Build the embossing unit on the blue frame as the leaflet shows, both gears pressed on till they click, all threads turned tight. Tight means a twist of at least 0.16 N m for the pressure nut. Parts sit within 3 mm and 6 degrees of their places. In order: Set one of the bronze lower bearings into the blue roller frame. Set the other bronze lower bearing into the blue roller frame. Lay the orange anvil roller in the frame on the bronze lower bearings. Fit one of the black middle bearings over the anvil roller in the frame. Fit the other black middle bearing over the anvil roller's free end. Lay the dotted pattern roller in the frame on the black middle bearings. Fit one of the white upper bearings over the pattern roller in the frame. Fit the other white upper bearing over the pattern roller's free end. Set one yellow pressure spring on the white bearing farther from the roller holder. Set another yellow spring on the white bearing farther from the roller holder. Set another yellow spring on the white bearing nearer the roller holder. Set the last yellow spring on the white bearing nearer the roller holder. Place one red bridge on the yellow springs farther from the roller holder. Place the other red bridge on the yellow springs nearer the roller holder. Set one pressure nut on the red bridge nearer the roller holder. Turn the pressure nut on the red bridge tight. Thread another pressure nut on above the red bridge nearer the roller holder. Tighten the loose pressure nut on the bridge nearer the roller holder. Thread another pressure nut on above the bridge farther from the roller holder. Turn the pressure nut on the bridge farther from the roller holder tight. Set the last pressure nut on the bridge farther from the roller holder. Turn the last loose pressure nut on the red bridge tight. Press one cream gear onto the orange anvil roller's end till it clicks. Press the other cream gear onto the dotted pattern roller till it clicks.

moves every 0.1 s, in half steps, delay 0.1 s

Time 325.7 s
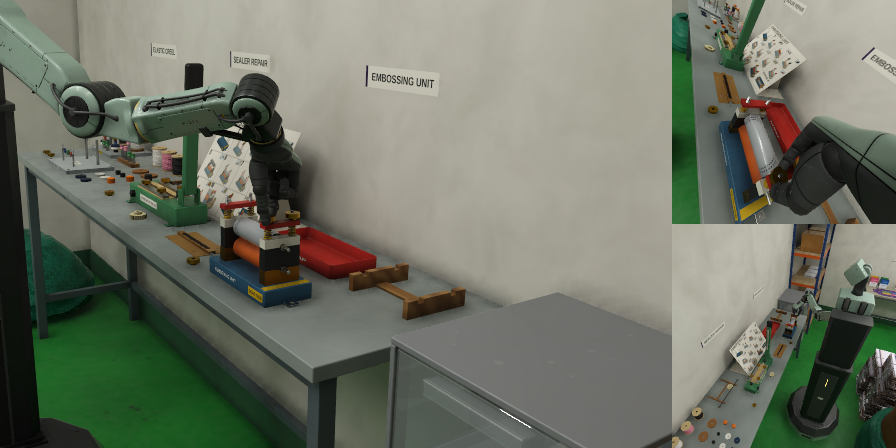C515 R470590590500600500528500596010t518534649i521574650m508552583r487548574e387543591

R499500497500502500500t506538485i507464483m500500496r500501497
R499500497500522500500t506537486i506465484m500500496r500501497
R501500498500546500500t506536486m500501497r500501497
R498500499500560500500t506535487i505466485
R498500499500568500500t507535487i504467485m500501499r500501498
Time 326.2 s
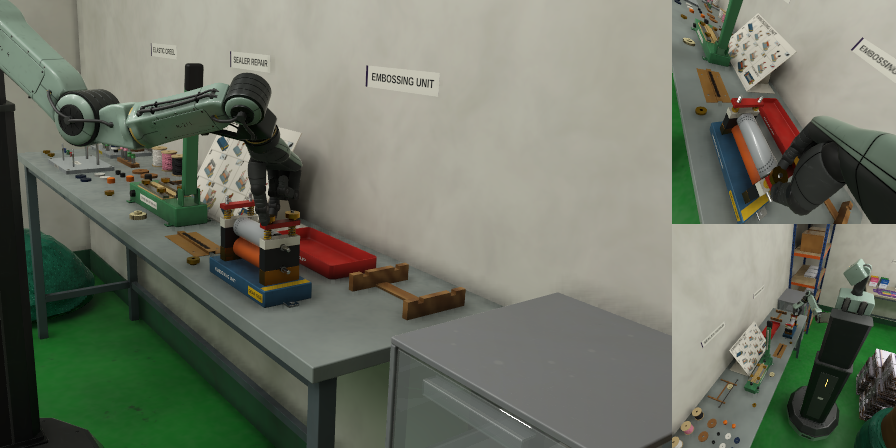C515 R470590590500600500544500590010t518534649i523574650m508553577r487550569e383548592

R498500499498574499500t509534487r500502499
R500500500498578499500
R499500502498578499500
R499500502498576499500
R499500502498576499500
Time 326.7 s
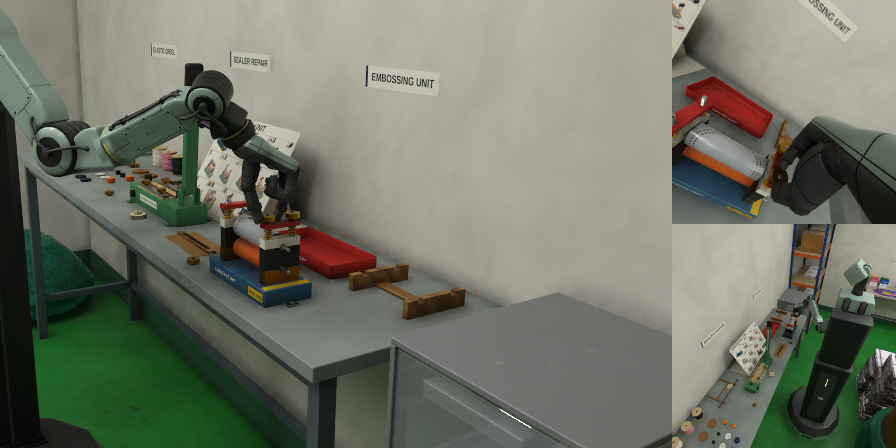C515 R470590590500600500592500540010t517534648i522574650m508554576r487552568e369564601

R500500504497574501500
R500500504499574502500t510534487i505468486
R500500504499574502500
R502500505497574501500
R501500507497574501500
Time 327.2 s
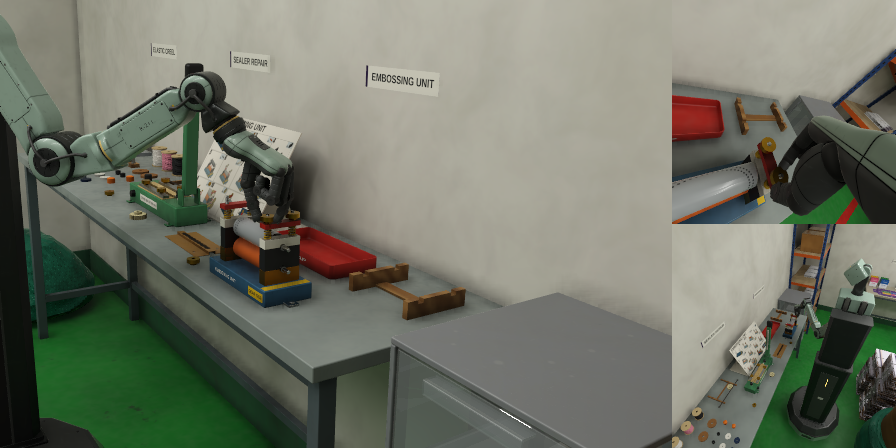C515 R469590589500600501595500469011t518534649i521574650m508554576r487552568e364570611

R503500508497574501500
R504500506499576502500
R504498506499578502500
R502498505499580502500t513535487
R502500505499580502500
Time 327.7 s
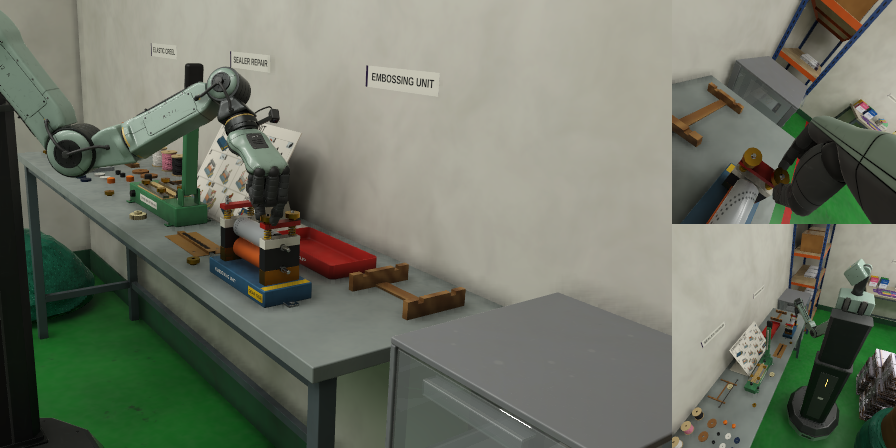C515 R469590589501600501551500414010t514534648i521574650m508554576r487552568e371566619

R502498505499582502500t517534487
R499498506498570504500t513521494i503480493
R496498505500538504500t507503500i500497499
R498496505501512503500t507499501i499500500
Rt504498501i500501500
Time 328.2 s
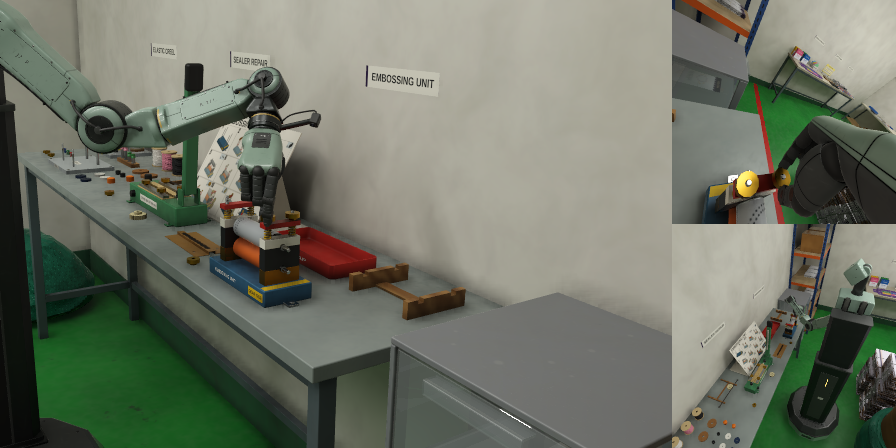C515 R469590589500600499492499400009t508536647i521575650m508554576r487552568e383555622

Rt503498501
Ri500499499
Rt501496500i500501499
Rt503494500i499506499m500500502r500498505
Rt505494500i499508499m500499509r500497508
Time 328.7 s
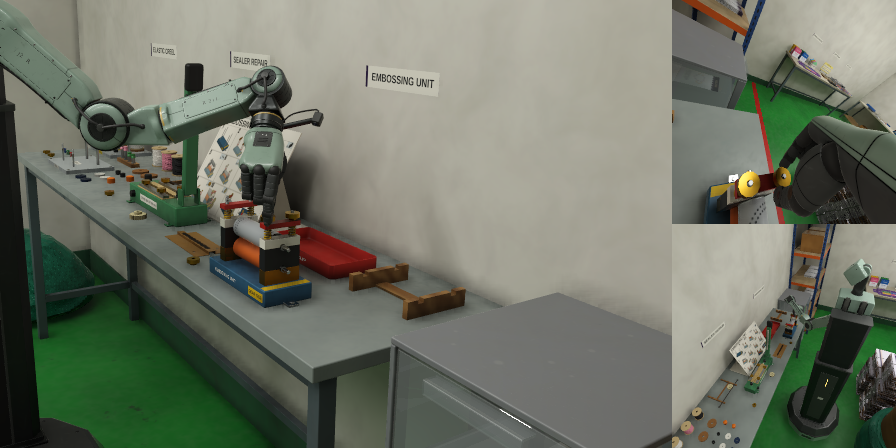C515 R470590590500600500491500400015t512532648i520579650m508554576r487552568e385554622

Rt505497501m500501508r500497508
Rt504499500i500502500m500500507r500499506
Rr500500504
Rm500500503r500500503
Rt501500500i500499500m500500503
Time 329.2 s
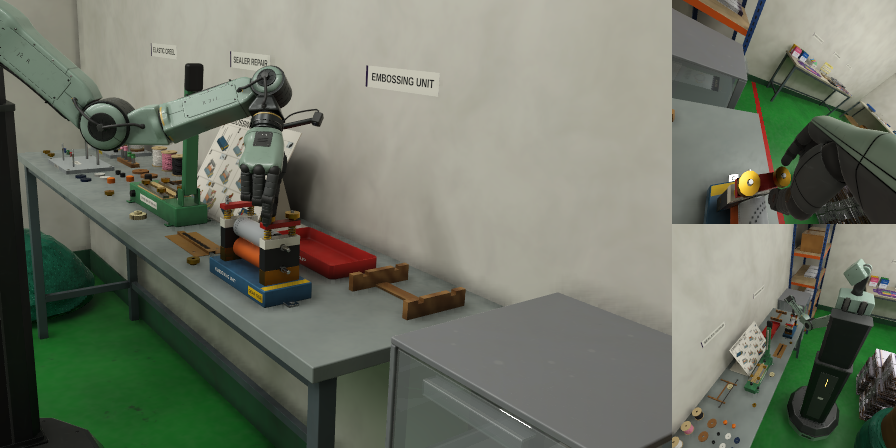C515 R470590590500600500491500400024t518527648i520586650m508553585r487549578e385554622

hold
R500498500m500500502
Rm500499502
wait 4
R498498499
hold
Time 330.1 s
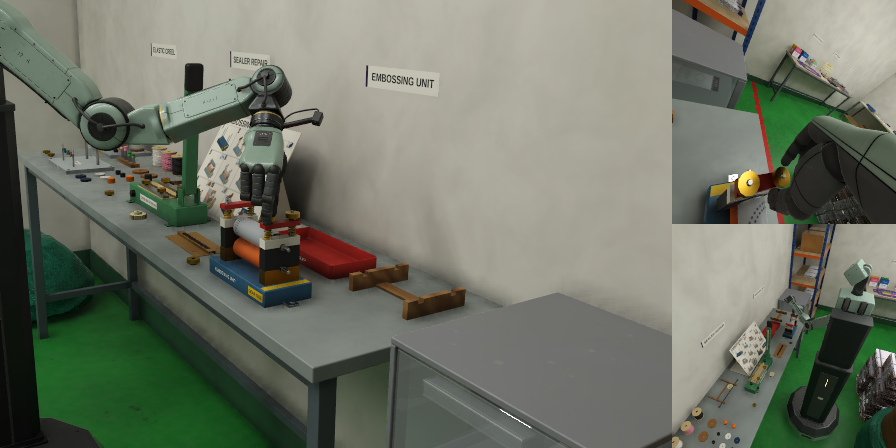C515 R470590590500600500491500400023t519527648i520586650m508552590r487548579e385554622

hold
R498500499
hold
R500500500500498500500
R500500500500472500500
R500500500500440500500
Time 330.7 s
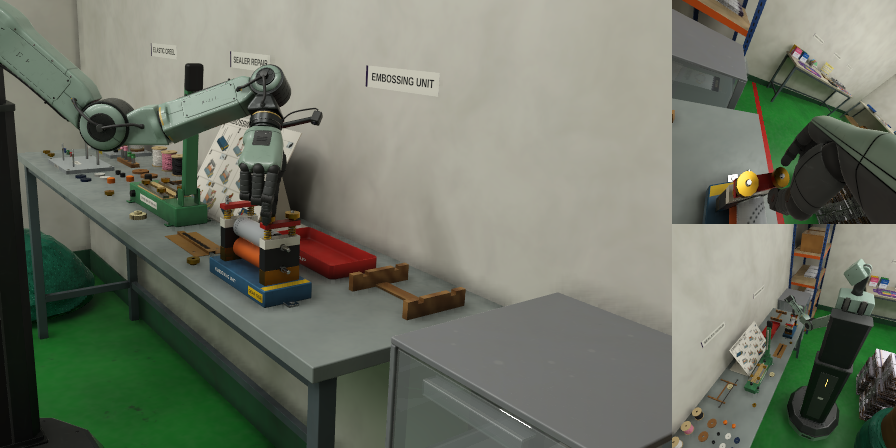C515 R470589590500600500495500400023t519527648i520586650m508552590r487548579e384554622

R497500497500424500500
R497498497501420498500
R500500500501420498500
R500500500500422500500
R501500503500422500500
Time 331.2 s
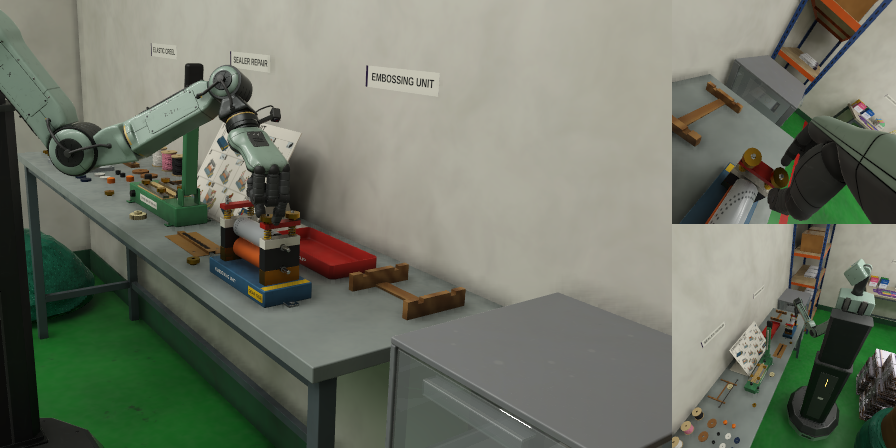C515 R469590590499600500563500422023t519527648i520586650m508552590r487548579e370566618

R500500500503422499500
R498500499503424499500
R499498497503426499500
R501500498503426499500
R503500499503426499500
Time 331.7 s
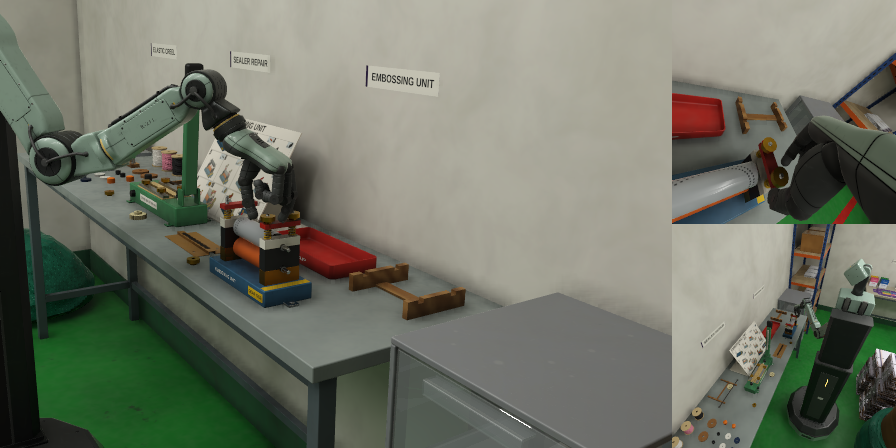C515 R469590590499600499599501484023t519527648i520586650m508552590r487548579e364570610

R503500499503426499500
R500498500502426501500
R498498499502426501500
R499500497502450501500
R499502497502480501500
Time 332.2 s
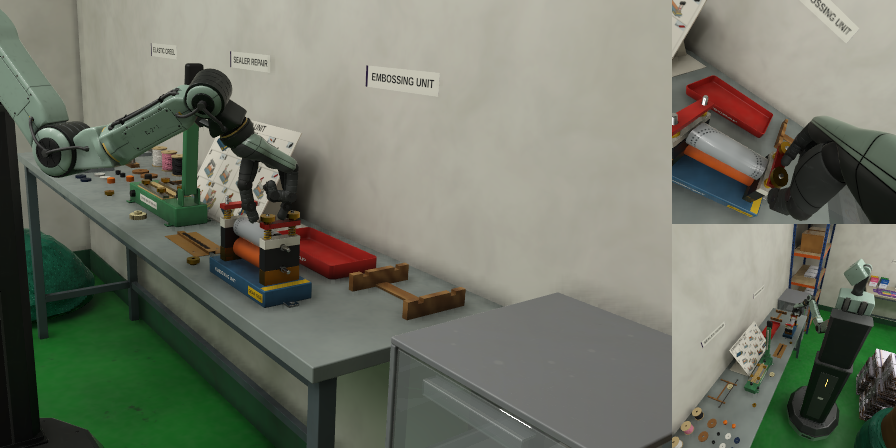C515 R469590589500600499586501550023t519527648i520586650m508552590r487548579e370563600

hold
hold
hold
Rt500504500i500497500
Rt500507500i500493500
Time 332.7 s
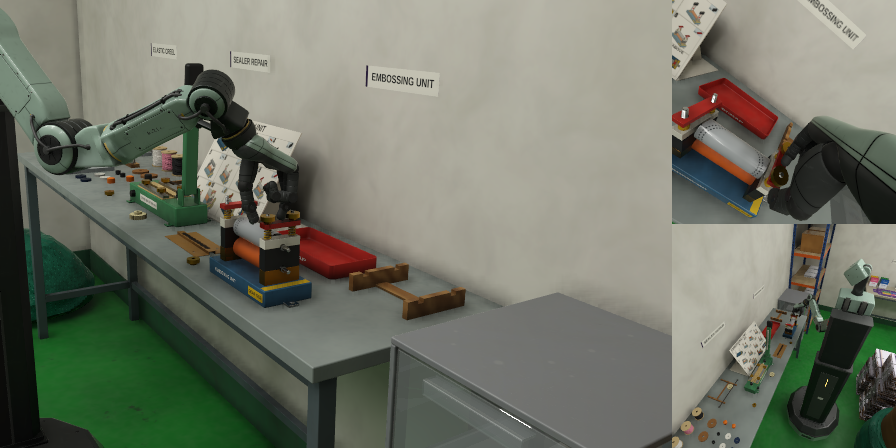C515 R469590589500600500584501554023t519527648i520585650m508552590r487548579e371562598

R501500503t500510500i501490500
Rt500510500i501489500
Rt500501500i500498500
Rt502514496i502487496m500500498r500500498
Rt504528490i505473489m500499496r500500496
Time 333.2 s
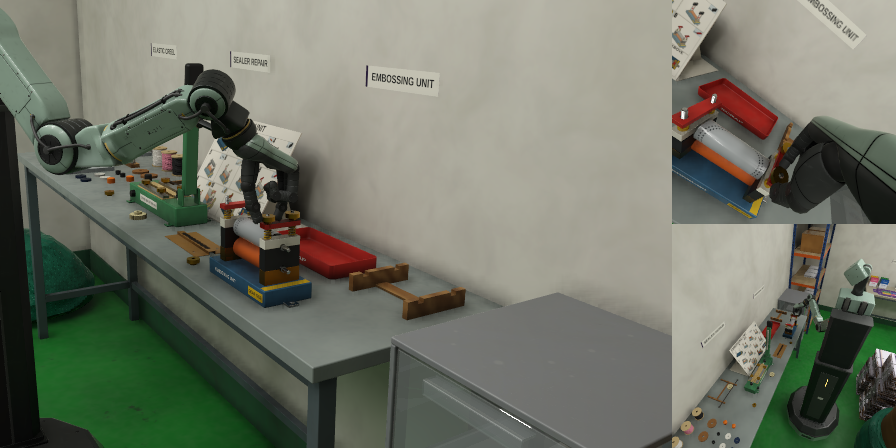C515 R469590590500600500584501554012t519534649i520578650m508552590r487548579e371562599

Rt505537484i507465483
Ri506466485m500500496r500500496
Rt505538484i507464484m500500496r500500497
Rm500500496r500500497
Rm500500496r500501497
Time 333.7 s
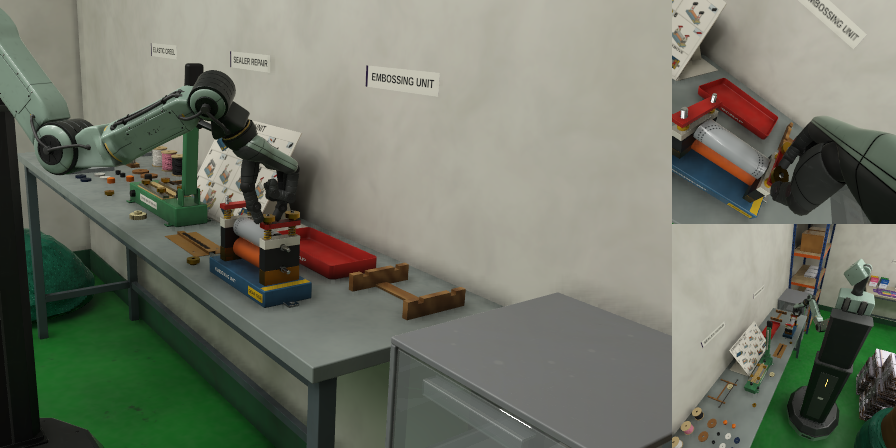C515 R469590590500600500584501554009t519536648i521576649m508552583r487549573e371562599

hold
R500498500500502500500m500500496r500501497
R500498500500528500500
R500500500500558500500t506538484m500501497r500501497
R499498497498574499500
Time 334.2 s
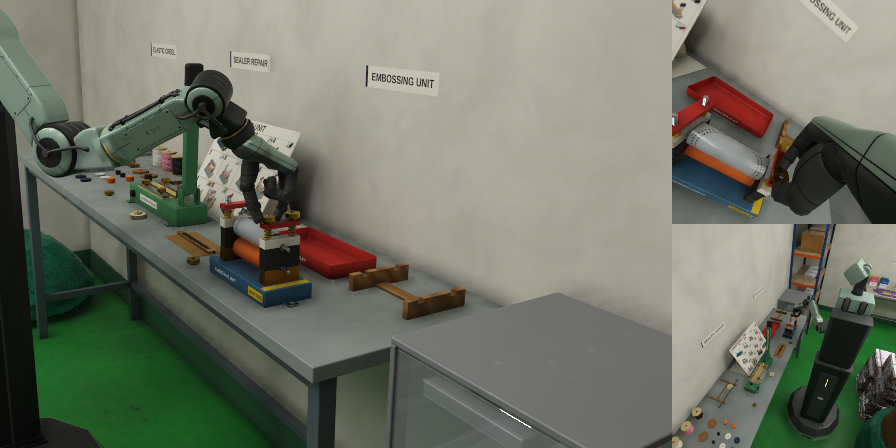C515 R469590590499600500591501541009t516536648i521575649m509552578r487550569e370563600

R500498496498578499500
R501498494498578499500t517538485m500502499r500501499
R500498491498578499500
R497500503500576500500
R495502515499576502500t514529487
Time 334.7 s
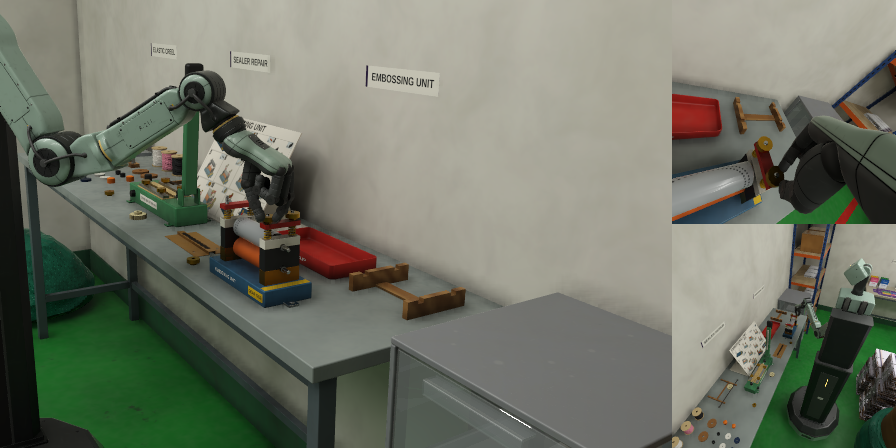C515 R469589586500600500595500470000t513553642i522568648m509554576r487551567e364570609

R497508523498574504500t507512495i505474487
R497508521499574502500t506507498i504478490
R496512514501576503500t504481509i498511503m499498514r500497513
R497516507501578503500t506493505i500497499m499498512r500497511
R497516507500568504500i499495498m500499508r500498507
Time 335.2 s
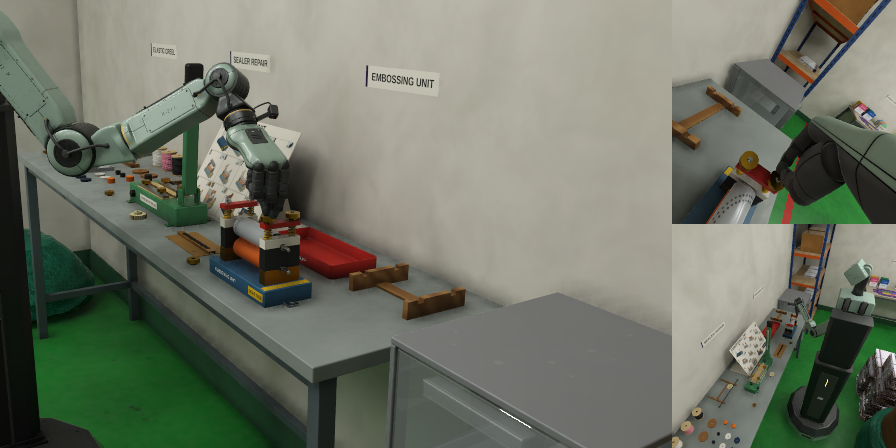C515 R469588589502600500551499414000t515559641i523568648m508552583r487549574e370567618

R499514508500536504500t505485505i499500499m500500502r500500502
R499514506500510504500t505473507i498511501m500500502r500500502
R498514505t503468508i497516502
Rt505464508
Rt505460508
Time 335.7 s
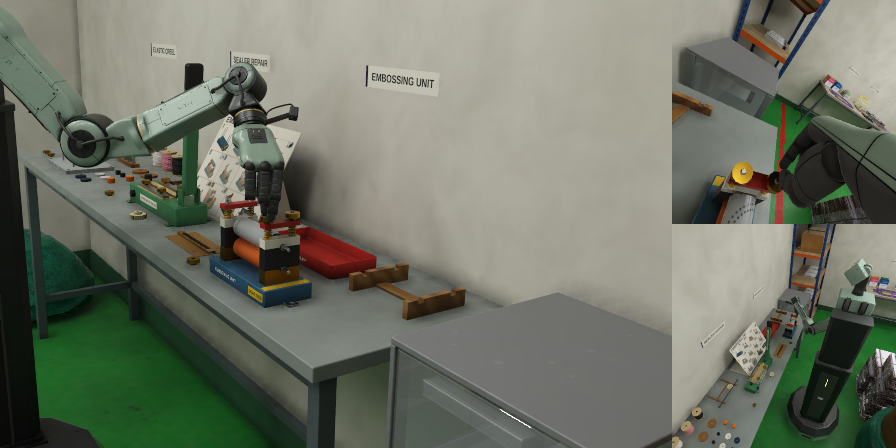C515 R469588587501600499529499404000t517555642i520581650m508552589r487548579e376562620

Rt506457507
R500516520t507453507
Rt508449506
Rt508447506
Rt509446505
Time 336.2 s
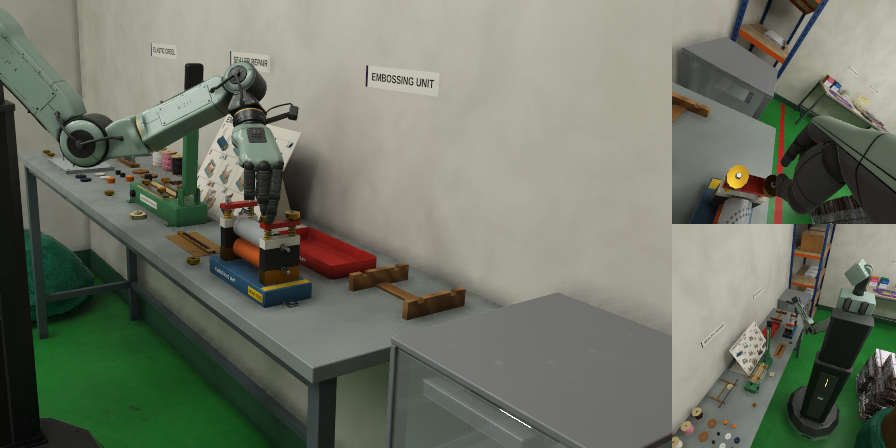C515 R469587586501600499528498404003t518547643i520585650m508552589r487548579e376562620

Rt509447504
Rt509447504
Rt509456503
R502502505t496515501
R495496491t493529501
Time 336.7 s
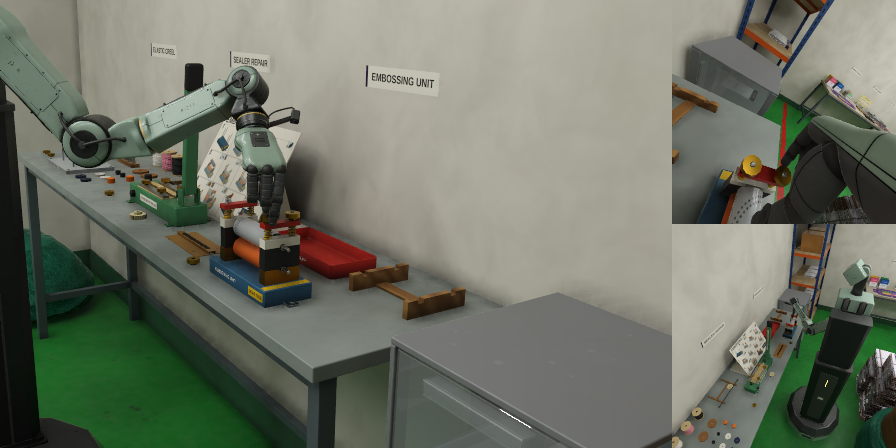C515 R470590591500600499530499404054t528495648i520585650m508552589r487548580e375563621

Rt493527500
Rt497514499
Rt499506499
hold
R500500500
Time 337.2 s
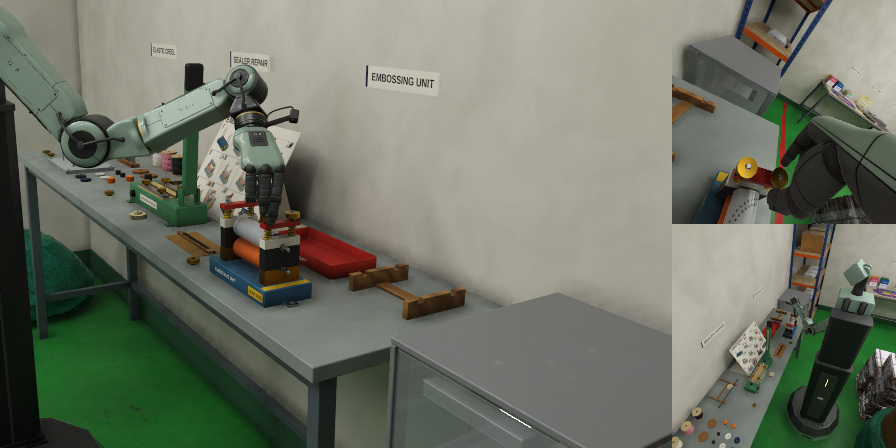C515 R469590589500600500529500404023t520527649i520585650m508552589r487548580e375562620

R498490499
R500466500
R500456500
R500474500
R500494500
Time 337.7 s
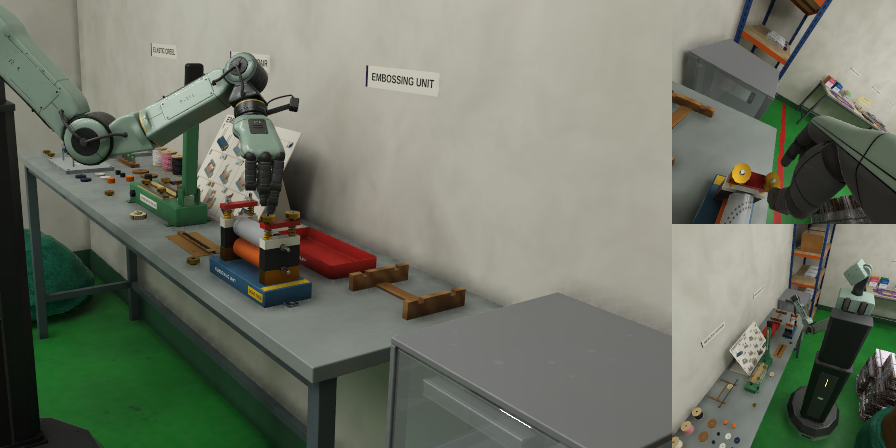C515 R469583589500600500529500404022t520527649i520585650m508552589r487548580e377561620

R500500500
hold
R500498500
R500490500e500490500
R500476500e500476500
R500464500e500464500
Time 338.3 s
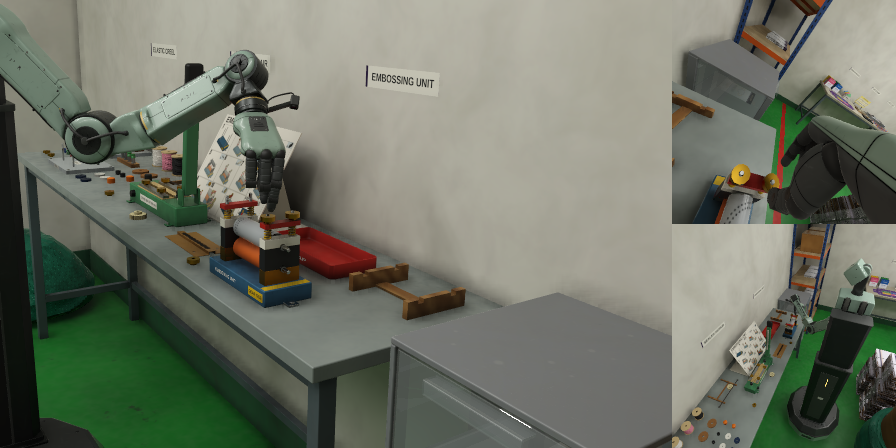C515 R469582589500600500529500404022t520527649i520585650m508552589r487548580e378560620

R498454499e502458501
R498448499e504456500
R500454500e503458499
R500462500e500460500
R500462500e500460500
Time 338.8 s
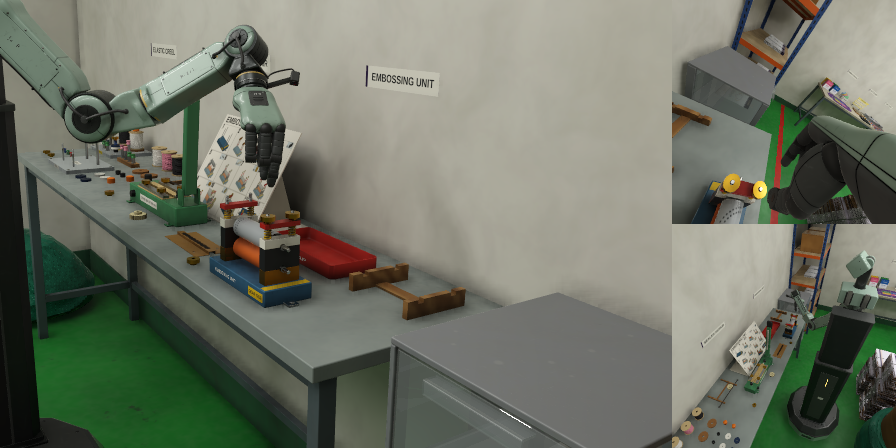C515 R469570589500600500529500404022t520527649i520585650m508552589r487548580e378549620

R500462500e500460500
R500460500e500460500
R498458499e500460500
R498458499e500458500
R500460500e500458500
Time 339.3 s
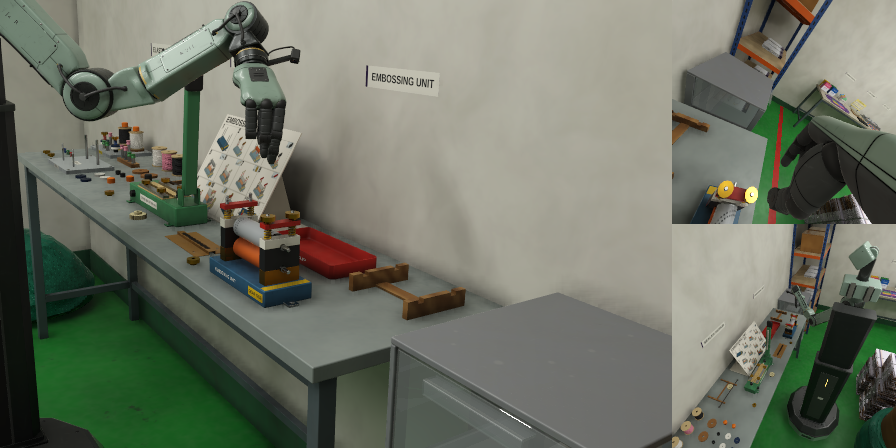C515 R469558589500600500529500404022t520527649i520585650m508552589r487548580e378537620

R500462500e500458500
R500464500e500458500
R500472500e497464501
R500486500e497480501
hold
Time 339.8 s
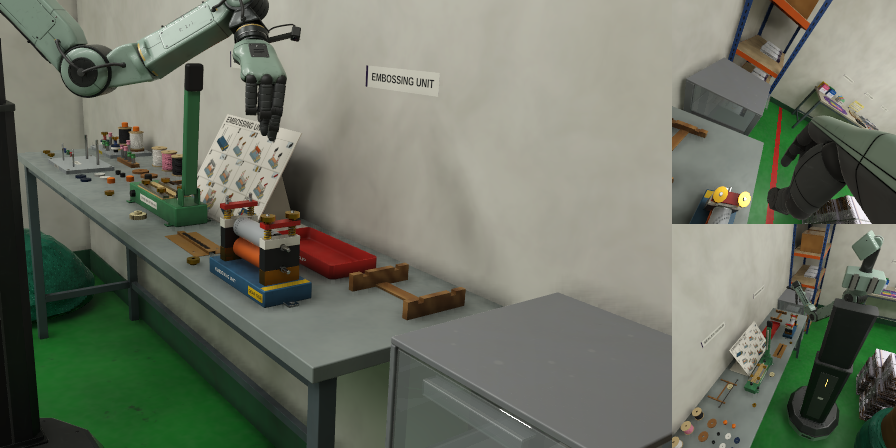C515 R469548589500600500529500404022t520527649i520585650m508552589r487548580e378526620

hold
hold
hold
R489518515500496500500t500498500i500502500
R478542530498492499500
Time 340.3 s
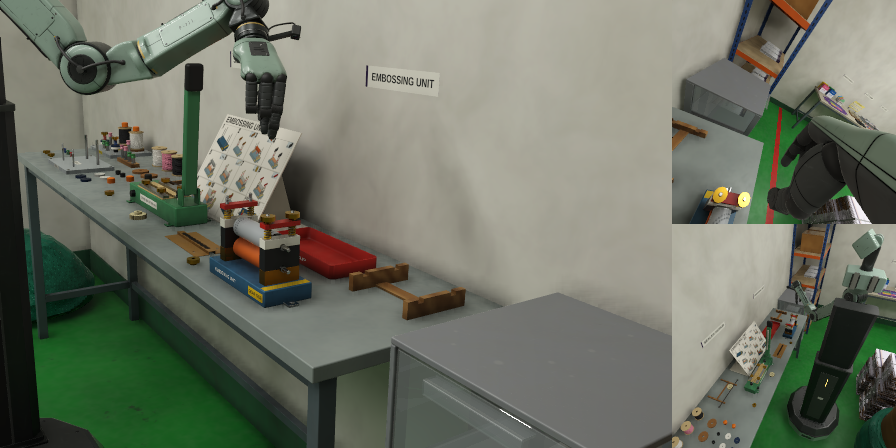C515 R469548589500600500530500404022t520527649i520585650m508552589r487548580e377526620

R466560542498490499500t500498500i500502500
R458568549498488499500
R453570551498486499500
R449570550500486500500
R445568550500486500500
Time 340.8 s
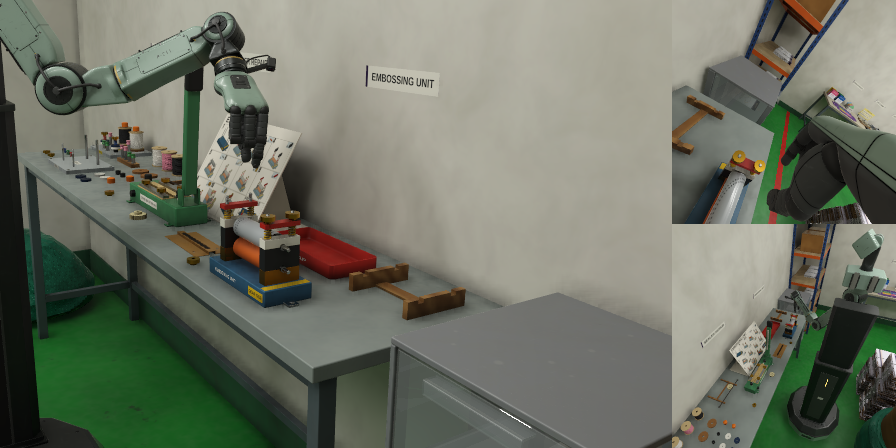C515 R458566602501600498540498409026t520525649i520587650m508552589r487548580e362537625

R441568548500486500500
R438566545500486500500
R437566544500486500500
R437564544501484498500
R437562544501484498500
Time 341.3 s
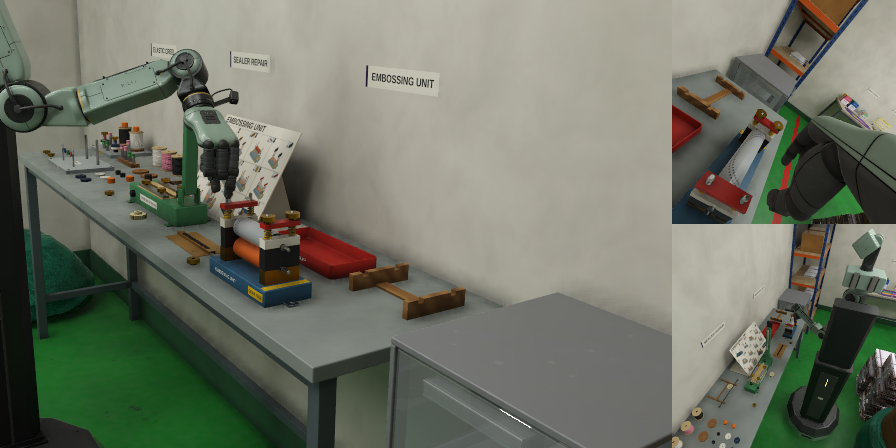C515 R441585615501600497553497415026t520525649i520587650m508552589r487548580e340546627

R436564546500484500500
R438564547502482501500
R446564548502482501500
R456564548502482501500
R472568553504482502500
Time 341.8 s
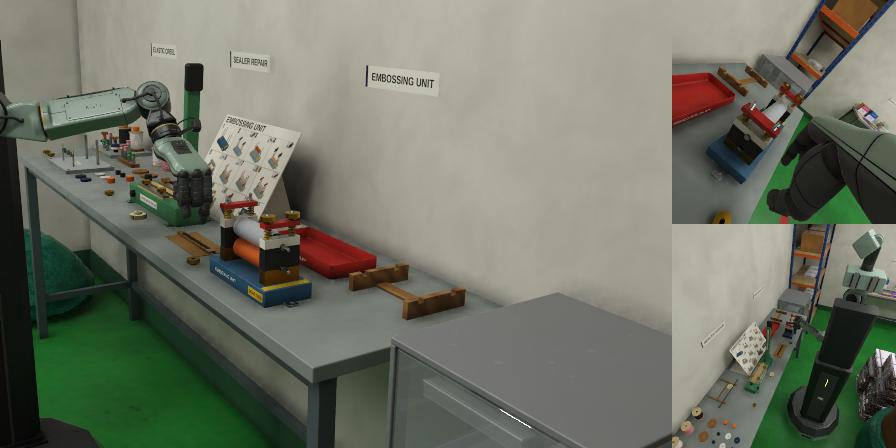C515 R425603628502600498566497425026t520525649i520587650m508552589r487548580e319551625

R487568558503484503500
R498558554503486503500
R502544545503488503500
R500524524
R499506506
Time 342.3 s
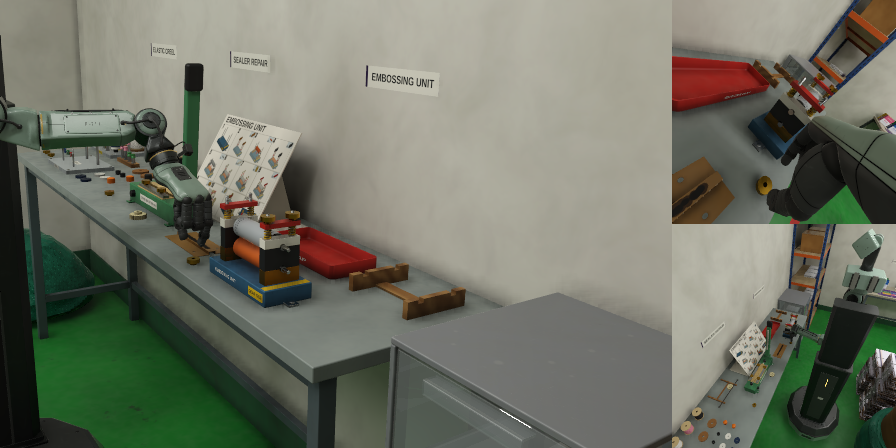C515 R422618642499600499576500435026t520525649i520587650m508552589r487548580e317551626

hold
hold
R502500501500498500500
R502502501
R502516501501492498500
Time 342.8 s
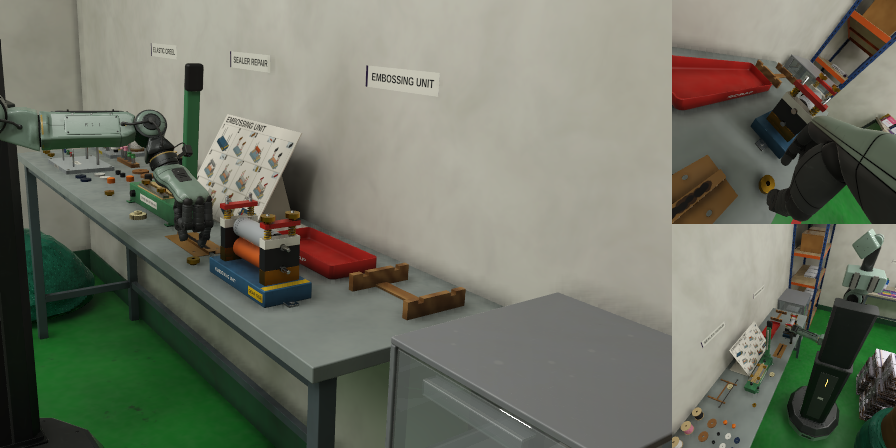C515 R422619642499600499576500435026t520525649i520587650m508552589r487548580e317551626

R504530502501486498500
R502538501500488500500
R502538501501492498500
R500532500
R498526499
